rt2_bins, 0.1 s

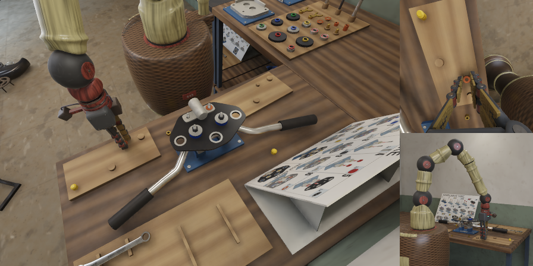R 364 -295 887, -1 0 -100, -99 11 1, 18. Camera 807 -197 1422, -54 20 -82, 43 90 -7

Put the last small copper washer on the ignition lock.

0 128 128 131 128 128 128 255
